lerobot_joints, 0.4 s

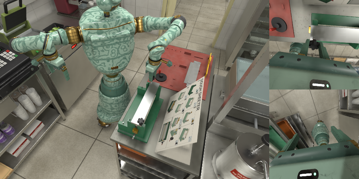R joints 122 77 -86 121 -126 142 -137, 359 -358 1140, 0 0 -100, -77 -64 0, 110. L joints 122 32 -108 94 142 -103 128, 503 157 1084, 0 0 -100, 62 -78 0, 32. Torso joints 321. Base. Camera 1132 -193 1780, -62 23 -75, 33 94 1
{"right_j1.pos": 121.6, "right_j2.pos": 76.7, "right_j3.pos": -86.4, "right_j4.pos": 121.2, "right_j5.pos": -125.9, "right_j6.pos": 141.6, "right_j7.pos": -137.1, "right_grip.pos": 100, "left_j1.pos": 122.4, "left_j2.pos": 32.1, "left_j3.pos": -107.9, "left_j4.pos": 94.0, "left_j5.pos": 142.4, "left_j6.pos": -102.6, "left_j7.pos": 128.3, "left_grip.pos": 29, "t1.pos": 320.7, "forward.pos": 0.0, "left.pos": 0.0, "turn_left.pos": 0.0}

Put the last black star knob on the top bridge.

{"right_j1.pos": 121.6, "right_j2.pos": 76.6, "right_j3.pos": -86.4, "right_j4.pos": 121.2, "right_j5.pos": -125.9, "right_j6.pos": 141.6, "right_j7.pos": -137.1, "right_grip.pos": 100, "left_j1.pos": 122.1, "left_j2.pos": 32.2, "left_j3.pos": -107.9, "left_j4.pos": 93.9, "left_j5.pos": 142.1, "left_j6.pos": -102.4, "left_j7.pos": 127.9, "left_grip.pos": 1, "t1.pos": 320.7, "forward.pos": 0.0, "left.pos": 0.0, "turn_left.pos": 0.0}
